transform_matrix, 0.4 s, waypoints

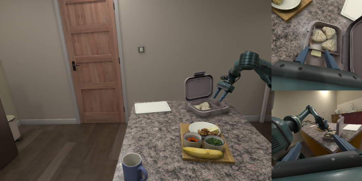R 384 -76 255, -27 96 -7, 96 27 1, 110. L 364 386 101, 23 54 -81, 92 -38 1, 53. Base. Camera -221 1544 597, 76 -57 -32, -62 -78 -7
right matrix: -0.029 0.962 -0.271 0.384 0.063 0.272 0.960 -0.076 0.998 0.011 -0.068 0.255; gripper: 0.110
left matrix: 0.304 0.925 0.228 0.364 0.753 -0.380 0.537 0.386 0.583 0.009 -0.812 0.101; gripper: 0.053
base: 0.000 0.000 0.000

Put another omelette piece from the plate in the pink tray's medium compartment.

right matrix: -0.029 0.962 -0.271 0.383 0.064 0.272 0.960 -0.075 0.998 0.011 -0.070 0.255
left matrix: 0.339 0.920 0.198 0.325 0.744 -0.391 0.541 0.467 0.575 -0.036 -0.817 0.131
